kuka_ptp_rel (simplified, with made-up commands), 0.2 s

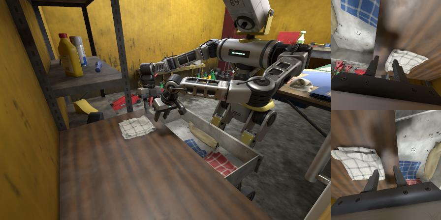R joints 67 30 -63 77 73 -89 -51, 544 -146 891, 7 20 -98, -100 -2 -7, 40. L joints 74 10 -78 65 84 -69 -37, 541 -54 890, 8 -43 -90, 100 5 7, 39. Torso joints 398. Base. Camera 854 517 1269, -45 -76 -46, -85 52 -2

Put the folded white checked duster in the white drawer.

R: PTP_REL {A1 0.94, A2 -3.36, A3 -1.17, A4 -8.51, A5 -1.19, A6 0.81, A7 -4.69}
L: PTP_REL {A1 -1.32, A2 -4.85, A3 1.72, A4 -10.75, A5 2.03, A6 1.83, A7 -7.26}
